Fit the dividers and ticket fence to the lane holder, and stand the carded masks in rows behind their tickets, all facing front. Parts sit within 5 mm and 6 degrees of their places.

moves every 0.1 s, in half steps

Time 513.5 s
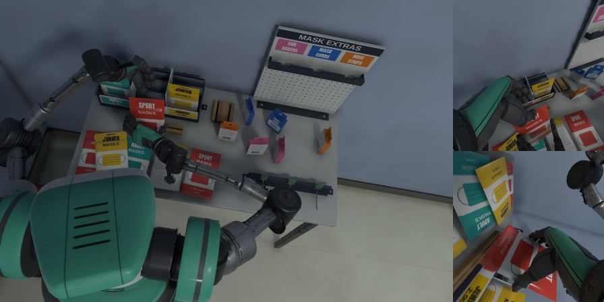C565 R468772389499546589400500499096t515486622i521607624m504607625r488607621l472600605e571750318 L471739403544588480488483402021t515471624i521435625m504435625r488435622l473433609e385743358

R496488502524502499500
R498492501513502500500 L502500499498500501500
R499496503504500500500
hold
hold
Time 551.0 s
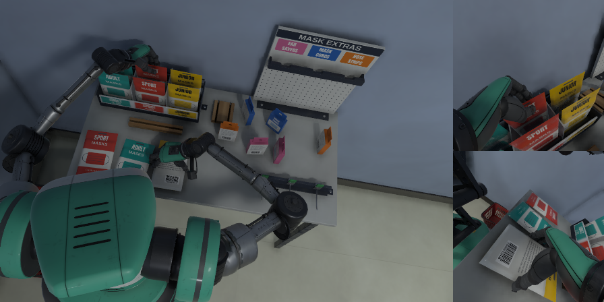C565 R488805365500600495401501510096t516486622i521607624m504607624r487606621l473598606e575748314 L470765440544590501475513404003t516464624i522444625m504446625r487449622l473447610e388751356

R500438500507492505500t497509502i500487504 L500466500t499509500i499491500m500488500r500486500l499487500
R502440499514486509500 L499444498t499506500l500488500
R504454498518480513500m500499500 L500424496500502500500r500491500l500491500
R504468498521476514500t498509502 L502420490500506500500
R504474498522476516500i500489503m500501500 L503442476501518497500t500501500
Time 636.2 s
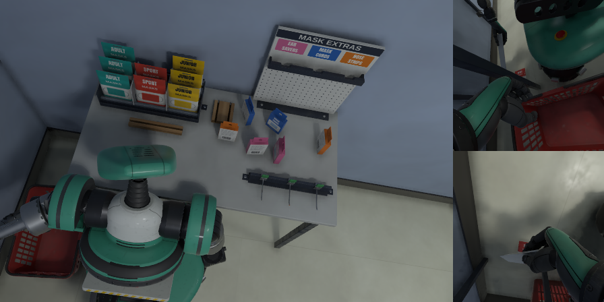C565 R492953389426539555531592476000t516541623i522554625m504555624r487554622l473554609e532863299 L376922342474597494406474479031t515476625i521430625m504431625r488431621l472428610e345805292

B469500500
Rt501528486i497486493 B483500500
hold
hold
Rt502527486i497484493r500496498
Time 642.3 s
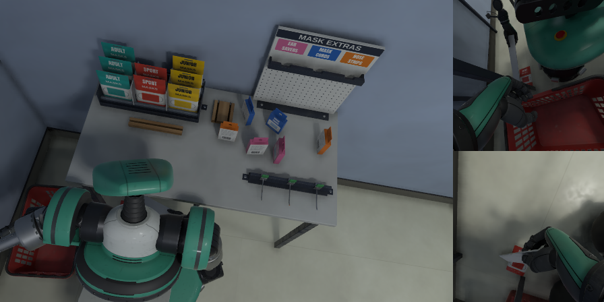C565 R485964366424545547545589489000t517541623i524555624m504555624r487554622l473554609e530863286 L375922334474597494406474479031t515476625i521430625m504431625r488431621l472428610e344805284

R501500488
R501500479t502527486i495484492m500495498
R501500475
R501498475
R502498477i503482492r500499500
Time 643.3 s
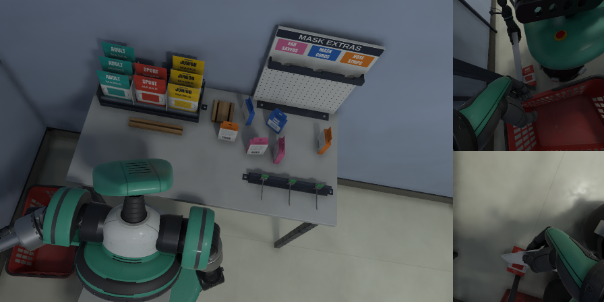C565 R485964358424544547545589489000t515542623i517555624m504554624r487552621l473554609e530861281 L375922334474597494406474479031t515476625i521430625m504431625r488431621l472428610e344805284

R501500502500498500500e513500507
R506500515500492500500e523502522
R510500529500486500500t503526486i503481491
R513500538501482502500
R517500541500480500500
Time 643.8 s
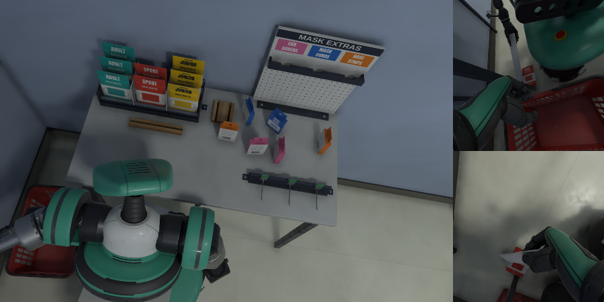C565 R487964364419544539546589495000t517541623i521555624m504555624r487553622l473554609e536862288 L375922334474597494406474479031t515476625i521430625m504431625r488431621l472428610e344805284

R516500544500480500500t501527486i499483492r500498499
R514500540500480500500
R512500532500482500500
R510500520500486500500
R505498506500488500500
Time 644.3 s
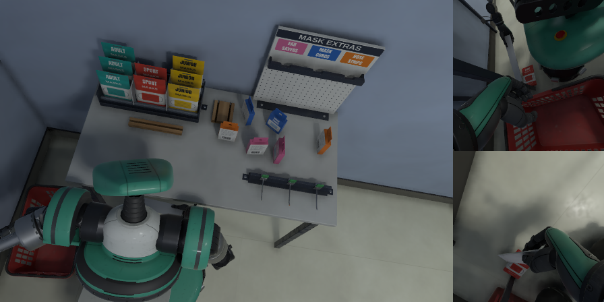C565 R490965372414544526546589502000t517541623i522555624m504555624r487553622l473554609e540862300 L375922334474597494406474479031t515476625i521430625m504431625r488431621l472428610e344805284

R501498497500490500500
R500498496500492500500
R503496496500492500500
R506482504
R513468507
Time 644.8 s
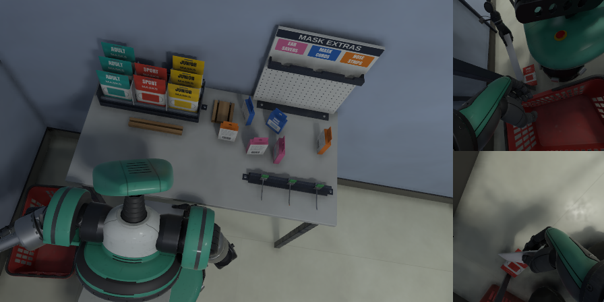C565 R491962371413545520547588505000t517541623i522555624m504555624r487553622l473554609e542862301 L375922334474597494406474479031t515476625i521430625m504431625r488431621l472428610e344805284

R526466498499496503500
R542474485499494503500
R554486470499494503500
R559496463499492503500t499527486m500496498r501496499e545478483
R562500459499492503500
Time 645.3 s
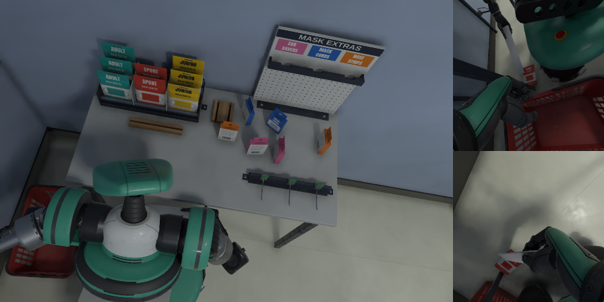C565 R504958365411544514545589507000t517541623i522555624m504555624r487553622l473554609e552857296 L375922334474597495406474479031t515476625i521430625m504431625r488431621l472428610e344805284

R562500459499492503500
R562500459498492501500
R560502460498492501500
R549512468499494503500
R534524478
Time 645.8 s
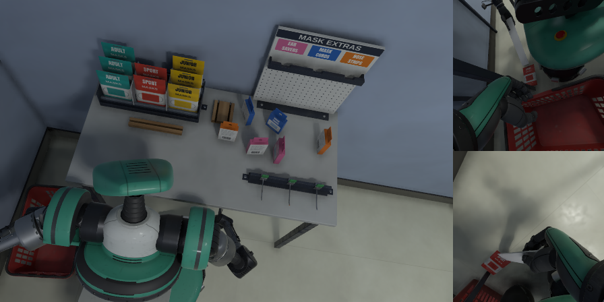C565 R519960355410543509543590508000t517541623i522555624m504555624r487553622l473554609e559853292 L375922334474597494406474479031t515476625i521430625m504431625r488431621l472428610e344805284

R517526489
R509524495
R502516499
hold
hold
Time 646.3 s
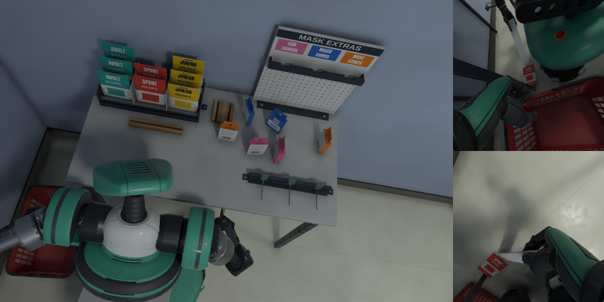C565 R521964354410543509543590508000t517541623i522555624m504555624r487553622l473554609e556855294 L375922334474597494406474479031t515476625i521430625m504431625r488431621l472428610e344805284

R500498500
hold
hold
R500502500498498501500
R500506500495498503500
R501510502495500503500
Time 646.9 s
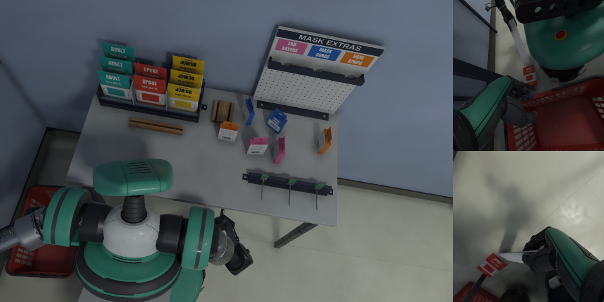C565 R521965354410542507543590507000t517541623i522555624m504555624r487553622l473554609e556855296 L375922334474597494406474479031t515476625i521430625m504431625r488431621l472428610e344805284

R501510502495500503500
R501510502495500503500t498526487r501496498
R498512501493500504500
R499512503493500504500
R499510503495500503500
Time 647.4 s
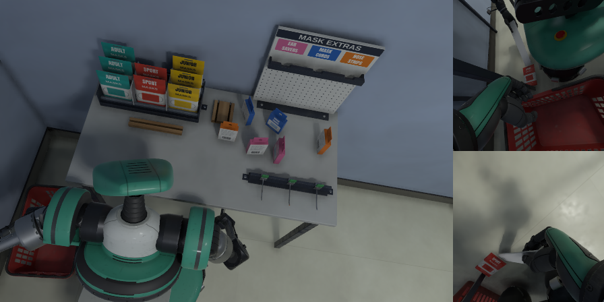C565 R521968355408540505540592502000t516541623i522555624m504555624r487553622l473554609e552857301 L375922334474597494406474479031t515476625i521430625m504431625r488431621l472428610e344805284

R494506501496500502500
R491502500m501496499r501495498
R489500501
R487498502
R487498502
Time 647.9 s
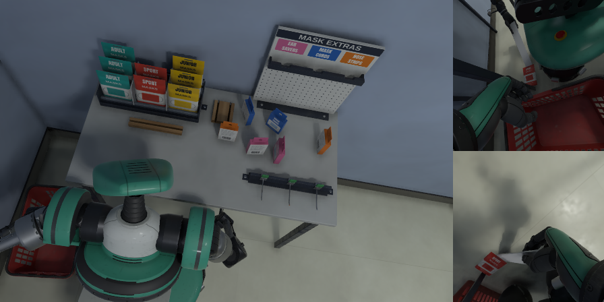C565 R518969355408539504540592500000t516541623i522555624m505555625r488553622l473554609e551858302 L375922334474597494406474479031t515476625i521430625m504431625r488431621l472428610e344805284

R490500503
R489500501
R489498501
R487498502
R487500502
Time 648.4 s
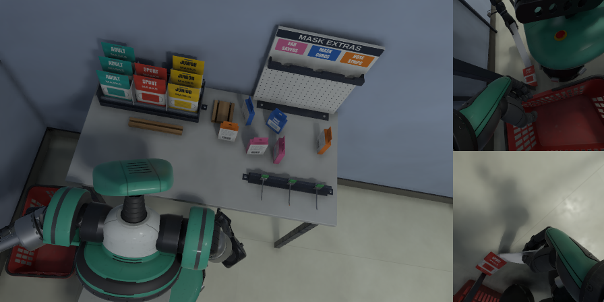C565 R515969355408540504540592500000t516541623i522555624m505555625r488553622l473554609e550858302 L375922334474597494406474479031t515476625i521430625m504431625r488431621l472428610e344805284

R489500501
R489498501
R489498501
R489500501
R487500502
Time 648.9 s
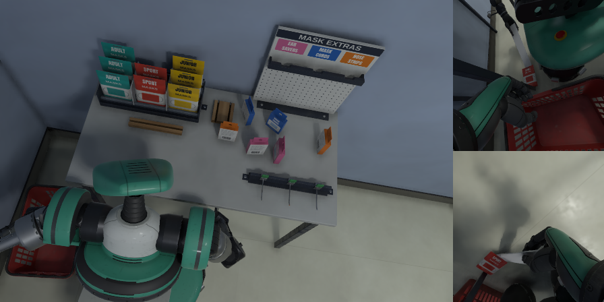C565 R512969356408540504540592500000t516541623i522555624m505555625r488553622l473554609e549859302 L375922334474597494406474479031t515476625i521430625m504431625r488431621l472428610e344805284

R487498502
R487498502
R489500501
R487500502
R487498502
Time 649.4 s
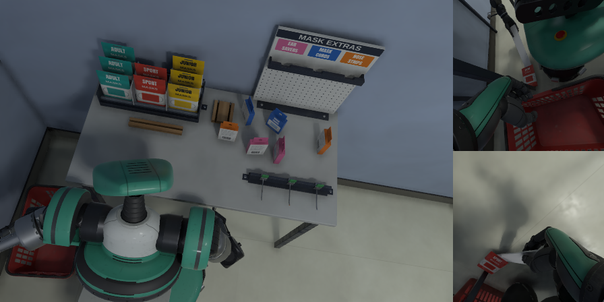C565 R509969356408540504540592500000t516541623i522555624m505555625r488553622l473554609e548859302 L375922334474597494406474479031t515476625i521430625m504431625r488431621l472428610e344805284

R487498502
R489500501
R489500501
R491498500
R494498501m500496498r501494497
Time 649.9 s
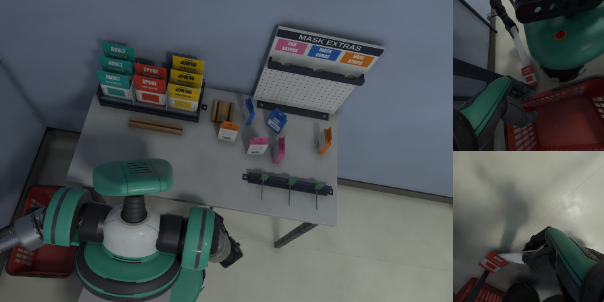C565 R506969356408540504540592500000t516541623i522555624m505555625r488553622l473554609e547860302 L375922334474597494406474479031t515476625i521430625m504431625r488431621l472428610e344805284

hold
hold
R497498499 L504500498t500498500i500501500m500501500
R488498499501500502500 L525508496t500496499r499503500l500503500
R478496500502500504500 L550516492t501488497i500506499m500503499
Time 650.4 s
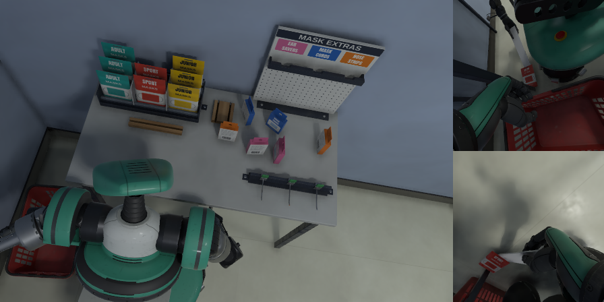C565 R505969357408539504539592501000t516541623i522555624m505554624r488552622l473554609e547860302 L377922333474597494406474479028t515474625i521431625m504431625r488431621l472429610e345806284

R470494502502502504500 L577522492t500497500i500501500m500501500
R468492503504502503500 L595526492t501491498i500504499m500503499e528562484
R470490502504500503500e501500497 L602526497t500505501i500499500m500501500e543578474
R472486503503500505500 L605524502e552582475
R477482503 L604524510i500499501e559582483
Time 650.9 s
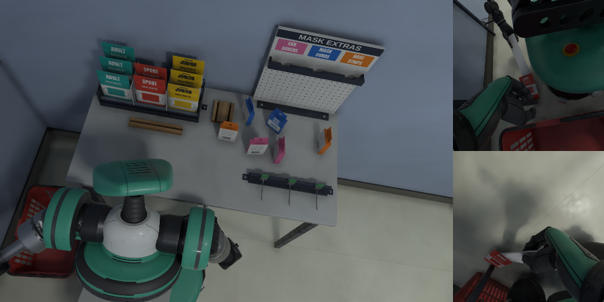C565 R497967357407537506537593503000t516541623i522555624m505554624r488552621l473554609e546860300 L401929332474596494406473479021t515470624i521434625m504434625r487433621l472431610e353824280

R479476502502500504500 L603524517e565582491
R484472504502500504500 L599530526505508502500e567582504
R485474501500500504500 L591538532510516506500e567580517
R484474504500500504500 L568542539512522510500e555566528
R482474505501500506500 L545544540514528511500e543552536
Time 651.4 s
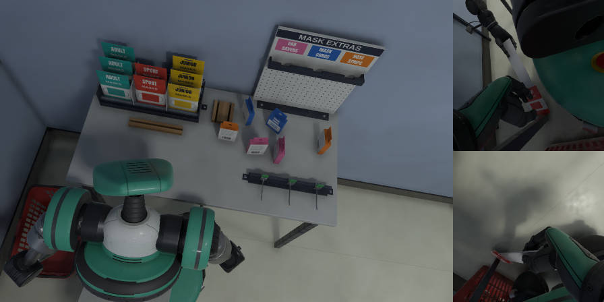C565 R492960358406534507535594503000t516541623i522555624m505554624r488552621l473554609e549859298 L425939340469595502406470487024t515473624i521434626m504434625r487433621l472431610e371845283

R484476504 L532546540515530512500
R483478502500500504500 L525546539515530512500
R481478503501500506500 L520546539517530511500
R483480502501500506500 L520546539517532511500
R490488503 L520546539516532514500
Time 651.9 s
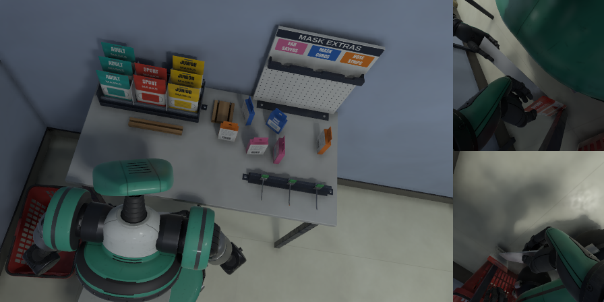C565 R487954359405531507531595504000t516541623i522555624m505554624r488552621l473554609e550858296 L431952351462589526409459509024t515473624i521434626m504434625r487433621l472431610e380855293

L521544536515530512500
L518538531512524510500
L513528525511518508500
L506514512506510504500
hold
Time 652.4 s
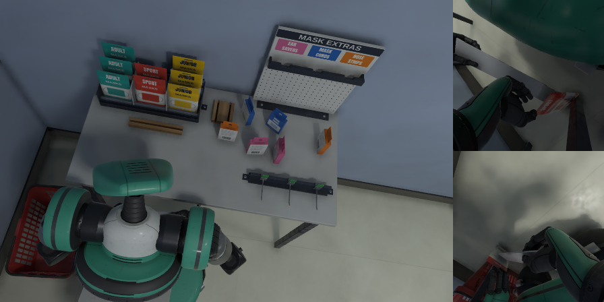C565 R487954359405530507531595504000t516541623i522555624m505554624r488552621l473554609e550858296 L435961359461582542417449521024t515473624i521434626m504434625r487433621l472431610e386860301

hold
L500500500500500500500
L500500500
L496506500
L488520499499500498500
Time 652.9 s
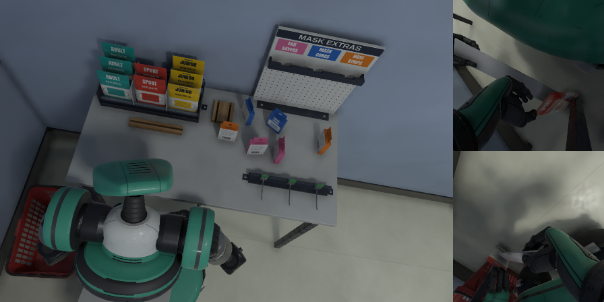C565 R487954359405530507531595504000t516541623i522555624m505554624r488552621l473554609e550858296 L434962359461582542417449522024t515473624i521434626m504434625r487433621l472431610e386860301

L485532501498498496500
L483536502496498497500
L484534499t500498500i500502500r500501500l500501500
L484532499499500498500t500492499i500505499m500501500
L485530501t500497500i500503499m500503500r500503500l500503500
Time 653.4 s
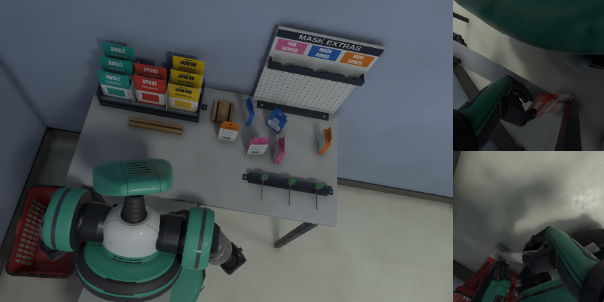C565 R487954359405530507531595504000t516541623i522555624m505554624r488552621l473554609e550858296 L430972359462583540415451522018t515468624i521437625m504434625r487434621l472432610e387861305

L486528503t500495499i500503499m500501500
L489522501t500501501i500501501m500501501r500501500l500503500
L495512498t500498501i500502501m500504501r500504500l500505499
Rt497527486r501495498 L498504501i500503500m500505500
Lt500499500i500502500m500501500r500504500l500503500
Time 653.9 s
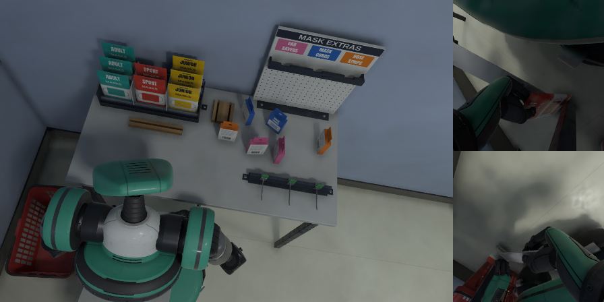C565 R487954359405530507531595504000t516541623i522555624m505554624r488552622l473554609e550858296 L428976360463583541415451522011t515466625i521440625m504439626r487440621l472438609e388862308

Lt500491498i500506499m500502499
Lt500497500i500502500m500503500l500501500
Lt500496500i500505500m500505500r500504500l500505500
Lt500498500i500504500m500505500l500505500
Lt500496500i500505500m500505500r500504500l500505500
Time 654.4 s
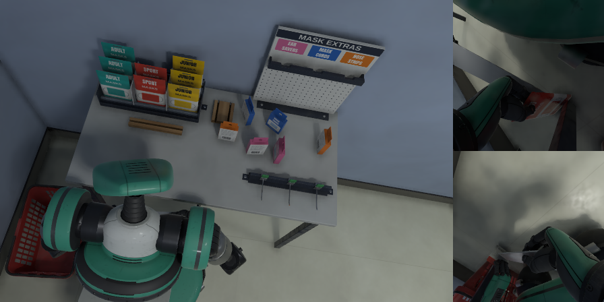C565 R487954359405530507531595504000t516541623i522555624m505554624r488552622l473554609e550858296 L428976360463583541415452522002t515462624i521445626m504444625r487444621l472443609e388862308

Lt500501500i500500499m500505500r500505500l500505500
Lt500497499i500503499m500501500r500506500l500505500
Lt501489496i499507498m500501499
Lt502481492i499510496m500503497
Lt502479491i499512495
Lt502480492i499512495m500504498r501503499l500501500
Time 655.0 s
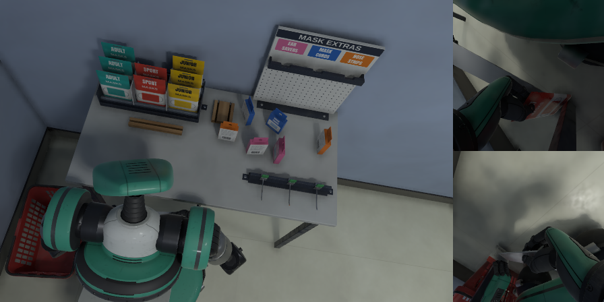C565 R487954359405530507531595504000t516541623i522555624m505554624r488552622l473554609e550858296 L428976360463583540415452522000t516459624i521446626m504447624r487450622l472449609e388862308

Li499513495r501504498
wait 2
R521490496 L504492498
R544480493 L506484499
R562472489501500502500 L509480500
R567470481501502502500 L509482500
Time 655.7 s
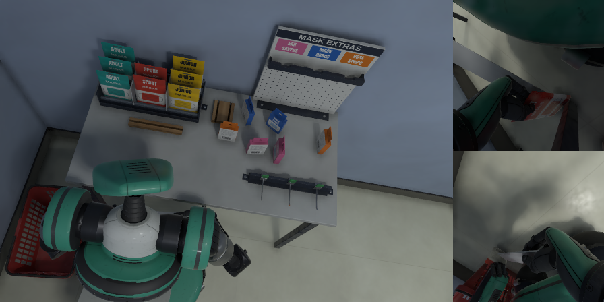C565 R495950358405530507531595504000t516541623i522555624m505554624r488552622l473554609e556855293 L429973360463583541415452522000t516459624i522446626m504448624r487451621l472450609e387861307

R574468469504506503500 L508482498
R576464456505510504500 L508480498
R581460443507514505500 L511480499
R581460434508516507500 L511480499
R580462428508518507500 L508482498
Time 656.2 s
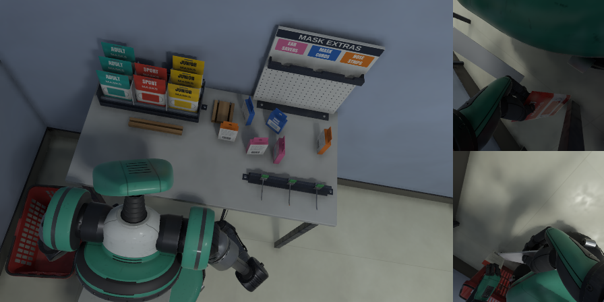C565 R516941345405527518528596505000t516541623i522555624m505554624r488552622l473554609e568841279 L432968359463584540415452522000t516459624i522446626m504448624r487451621l472450609e386860305

R580462428508518507500 L506484499e503498487
R581462427509518509500 L504490500
R581460427509520509500
R581462425508520507500
R581462427508518507500
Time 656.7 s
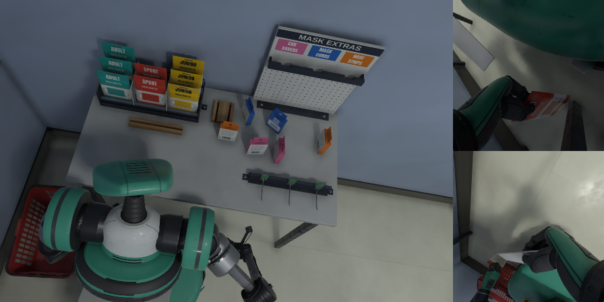C565 R538930327409520536524597508000t516541623i522555624m505554624r488552622l473554609e569826260 L433966359463583540415452522000t516459624i522446626m504448624r487451621l472450609e386860303

R581462427508518507500 Lt500481492m501503499r501502499
R577462427508518507500
R566468437508516507500
R551474451507514505500e482490478
R528486472505508504500
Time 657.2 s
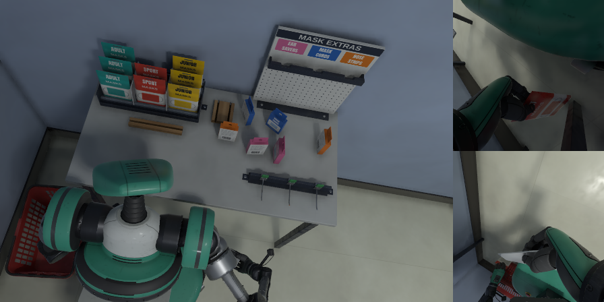C565 R557920311414513550521597511000t516541623i522555624m505554624r488552622l473554609e563819249 L433966359463583541415452522000t516459624i522446626m505448625r488450621l472450609e386860303

hold
hold
hold
R500498500 L502498499
R500492500e491500496 L501492502e498492505
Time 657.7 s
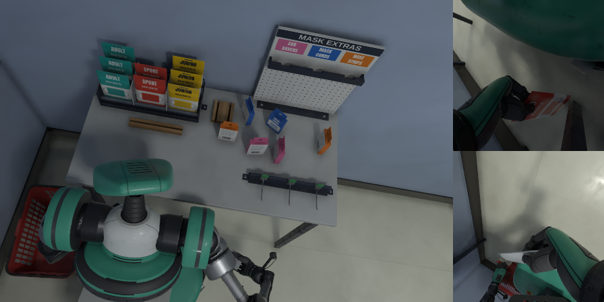C565 R558920310415512551520597511000t516541623i522555624m505554624r488552622l473554609e562819249 L433966359463584540415452522000t516459624i522446626m505448625r488450621l472450609e386861303

R501482502e484498490 L500480504502500499500e496480509
R499472503503500501500e480490488 L501470506e497466511
R499464503e482482487 L502462504e499456512
R501456502e483472484 L500452504e498448510
R501446502e485466483 L501446502502500499500e496446506
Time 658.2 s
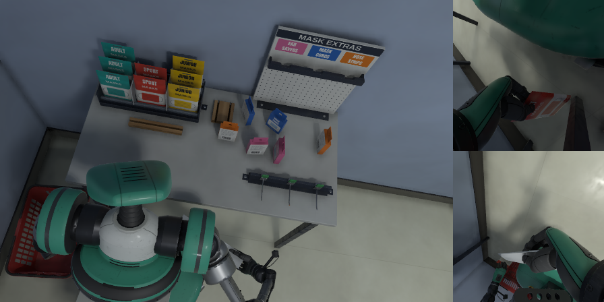C565 R558910311415511551520597513000t516541623i522555624m505554624r488552622l473554609e558815245 L433955361463583542415452521000t516459624i522446626m505448625r488450621l472450609e385851305

R500450500e487464484 L500450500e498446505
R498452501502500499500e491466487 L500452500e503448505
R500456500e493466490 L500456500e505448506
R499458498501500502500e494468492 L502458499i498514494e507448505
R499458498e494468492 L500458500e507448505
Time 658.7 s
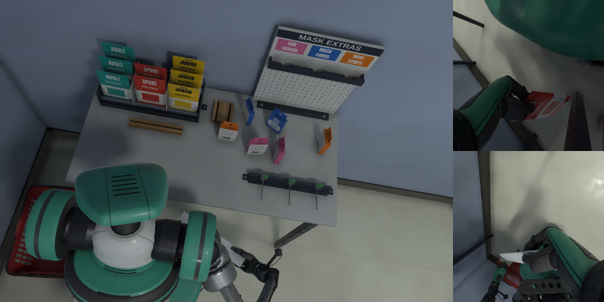C565 R558897311415510551520597513000t516541623i522555624m505554624r488552622l473554609e555805242 L433943361463583542415452521000t516459624i521446626m505448625r488450621l472450609e386837306

R500460500e494468492 L500458500e509450504
R500458500e494466492 L500458500e508450503
R500460500e495466494 L501460497e509450504
R499460498e495466494 L499460498e509450504
R499458498e494466492 L499458498498500501500e508450503
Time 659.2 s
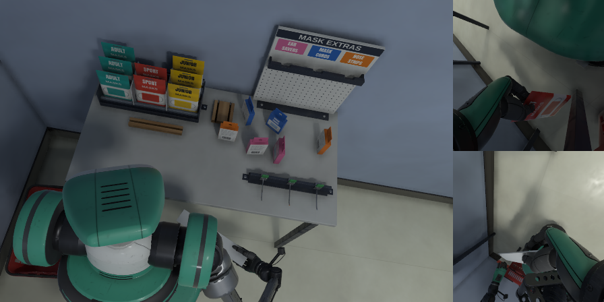C565 R558886311415510551520597513000t516541623i522555624m505554624r488552622l473554609e554796240 L433932361463583542415452521000t516459624i521446626m505448625r488450621l472450609e388823307

R500460500e493466495 L499460498e510452502
R500460500e493468495 L499462498e510452502
R499460498e495466494 L501462497e508452503
R499462498498500501500e495466496 L501462497e508452503
R499462498e494468496 L499460498e510452502
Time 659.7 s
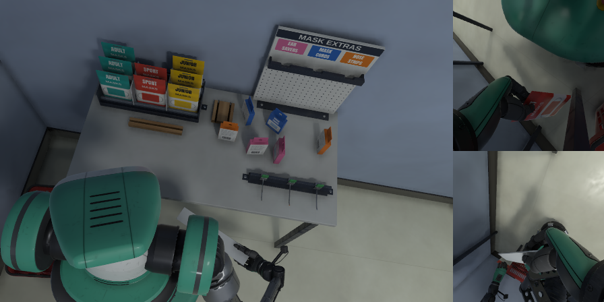C565 R558875311415511551520597513000t516541623i522555624m505554624r488552622l473554609e552787239 L433921361463583542415451521000t516459624i521446626m505448625r488450621l472450609e390810308

R499458498e493466495 L499458498e510450502
R499458498e493466495 L501458497e510450502
R499460498e491468496 L501460497e511452503
R499466498e491472500 L500468496498500501500e515454503
R501474497498500501500e491476505 L498476496e523458506
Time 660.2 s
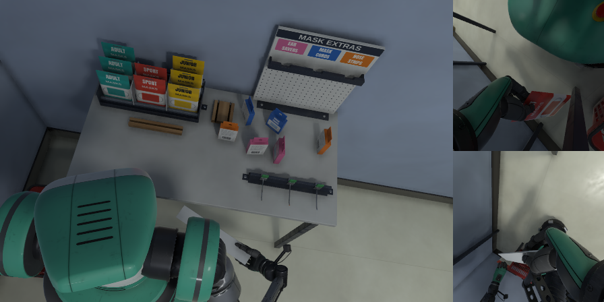C565 R558865310415511551520597512000t516541623i522555624m505554624r488552622l473554609e550778238 L433911360462583541415451521000t516459624i521446626m505448625r488450621l472450609e393797309

R500486500e491488505 L498486496e515472503
R499496498e494498501 L500496496
Re496502497
hold
hold
